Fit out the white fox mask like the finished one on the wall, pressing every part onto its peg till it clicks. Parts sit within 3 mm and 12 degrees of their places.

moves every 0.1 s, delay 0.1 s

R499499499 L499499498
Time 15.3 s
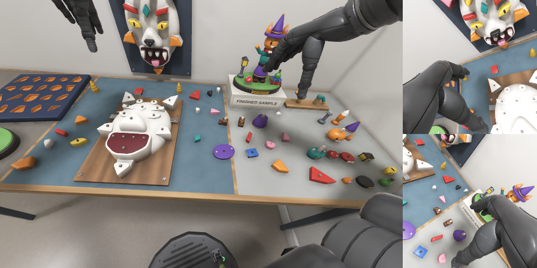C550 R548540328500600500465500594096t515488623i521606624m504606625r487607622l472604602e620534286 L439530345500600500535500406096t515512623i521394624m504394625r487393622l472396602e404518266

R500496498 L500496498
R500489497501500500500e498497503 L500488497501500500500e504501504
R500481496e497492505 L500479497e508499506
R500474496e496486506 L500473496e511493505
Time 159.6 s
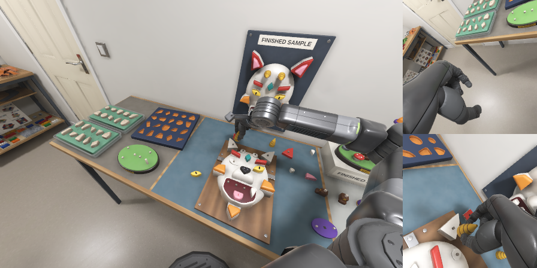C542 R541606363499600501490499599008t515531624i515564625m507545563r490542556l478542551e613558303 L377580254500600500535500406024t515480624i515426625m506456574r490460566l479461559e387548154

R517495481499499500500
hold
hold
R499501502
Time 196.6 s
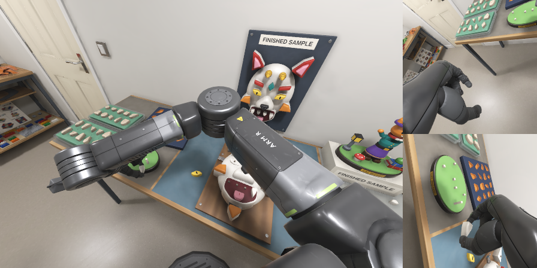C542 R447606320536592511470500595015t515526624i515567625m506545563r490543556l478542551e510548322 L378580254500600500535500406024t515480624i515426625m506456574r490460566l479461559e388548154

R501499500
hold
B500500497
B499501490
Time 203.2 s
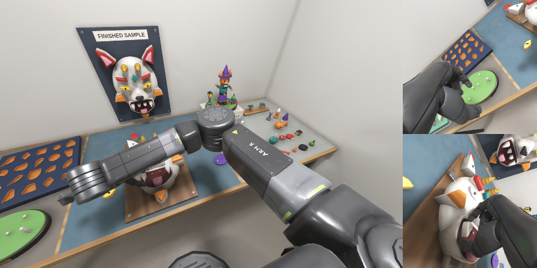C542 R447616319536593513467499595023t515521624i516573625m506544567r490541559l478541553e509560322 L378580254500600500535500406024t515480624i515426625m506456574r490460566l479461559e388548154

R501490501500500502500t500504500i499498500m500499506r500500505l501499505
R502487503498500507500t500506500i499495500
R503487505495500513500e521491511
R504491507493500517500t500505500i500494500e526489513
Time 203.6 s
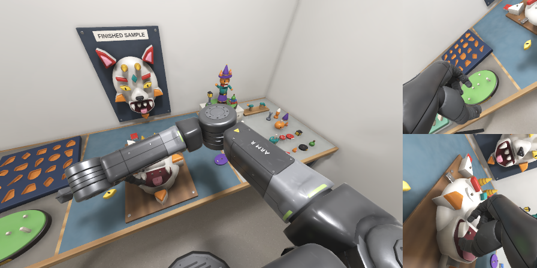C542 R447613319532594513467499595019t515523624i515571625m506543574r490540565l479539559e511559323 L378580254500600500535500406024t515480624i515426625m506456574r490460566l479461559e388548154

R504495508493500518500t500504500i500494500e530494513
R503499507493500518500t500504500i501494500e529505511
R502498506493500517500t500504500i501494500
R502500504496500511500t500504500i501494500
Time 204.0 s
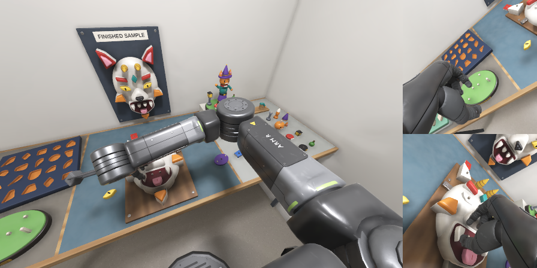C542 R447611321509599504468500595010t515529624i515564626m506543574r490540566l479539560e523557329 L378580254500600500535500406024t515480624i515426625m506456574r490460566l479461559e387548154

Rt500505500i500494500
R501501501t500505500i500494500
Rt500505500i501494500
R501502500t500505500i501494500
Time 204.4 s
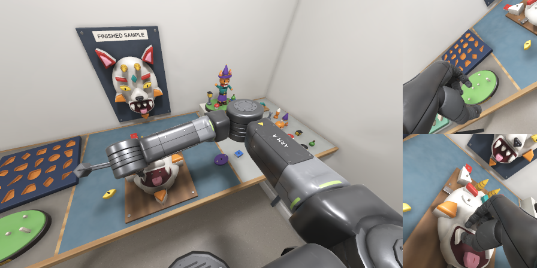C542 R447611322500600500468500595001t515534625i516557626m506543574r490540566l479539560e528559330 L377580254500600500535500406024t515480624i515426625m506456574r490460566l479461559e387548154

R501502501t500505500i501495500
R501502501t499505500
R501503501t500503499i500497499
R501507500t500511496i501490496m500500499r500500499l500500499
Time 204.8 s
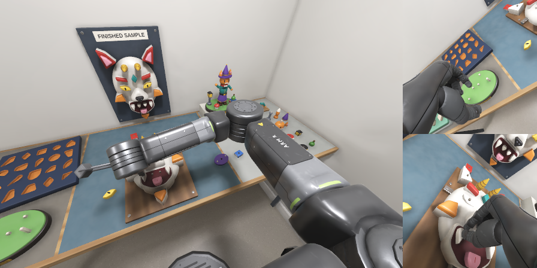C542 R447612322500600500468500595000t515539625i517551626m506543574r490540566l479539560e528560330 L377580254500600500535500406024t515480624i515426625m506456574r490460566l479461559e387548154

R501512501t502518493i503483493m500500497r500500497l500500498
R501516501t501516495i502487495l500500497
R502519502t502518493i503486494m500500497r500500497
Rt502516494i503488495m500500497r500500497l501501498
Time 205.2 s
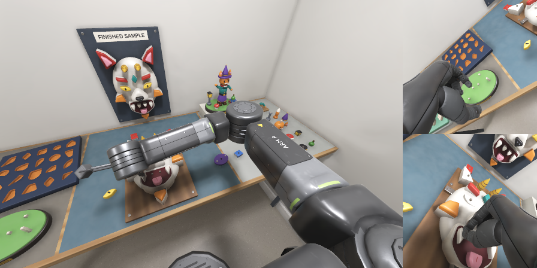C542 R446612322498600500467499595000t514540624i517548625m506543572r490540564l478539558e528561331 L377580254500600500535500406024t515480624i515426625m506456574r490460566l479461559e387548155

R503519504t504522490i505480490m500500497r500501498l501501498
Rt505532482i506468480m500500497r500500497l501501498
Ri502471482m500500497r500501497l500500498
R504518506500501498500i506472482m500500497l500500498
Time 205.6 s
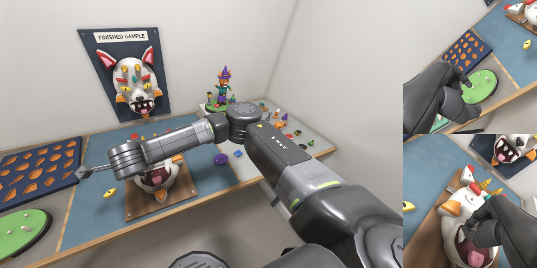C542 R445613322498600500467500594000t511543623i518547624m506543568r490541561l479540555e527561331 L377580254500600500535500406024t515480624i515426625m506456574r490460566l479461559e386548156

Rt510529485i505477485m500500497r500501497l500500498
R503511506t509519491i503489492m500500498
R497493499500499500500t508506498i500502501m500499500r500500501l500500501
R489480495500496500500t507485505i496525510m500500502
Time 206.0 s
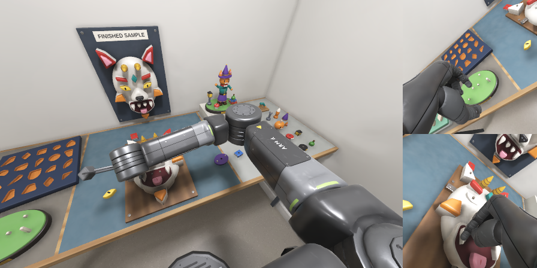C542 R446616322499600499468500595000t509555616i521527613m506545566r490541557l478540553e528562330 L377580254500600500535500406024t515480624i515426625m506456574r490460566l479461559e387547155

R478480492501487500500t504471507i495536510m500499507r500499505l500499505
R469490490501479500500t502470507i496534508m500500505l500500504e485490496
R465499489500473500500t502475506i496531507m500500505l500500503
R465501489500472500500t504487503r500500502l500500502
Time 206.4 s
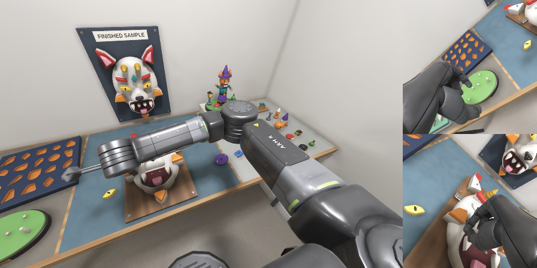C542 R438610319500600500453500588000t510536622i517555623m506544571r490540562l478540557e524559329 L377580254500600500535500406024t515480624i515426625m506456574r490460566l479461559e387548154

R465502490500471501500t503496501i499506501r500500502
R465504489500471501500m500499501r500500502
R467509490500472501500r500500502l501500501
R469514490500473501500r500500502e484507492
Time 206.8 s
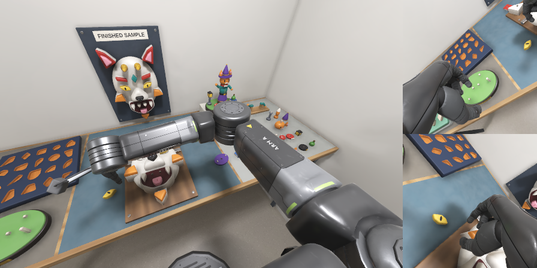C542 R424611315500600500423500564019t514524625i515570625m506544574r490540564l478540559e518559327 L378580254500600500535500406024t515480624i515426625m506456574r490460566l479461559e388548154

R477521493500480501500e486512492
R486524496500489501500e491519493
R495519497l500499500e495518495
hold
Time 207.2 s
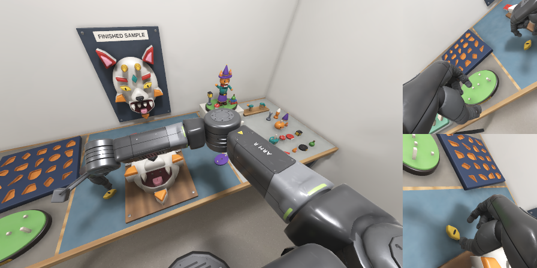C542 R414619311500600500408500540018t514524625i515570625m506543574r490540566l479540559e513564324 L378580254500600500535500406024t515480624i515426625m506456574r490460566l479461559e388548154

hold
R501499501500500500500
hold
hold
R501510500
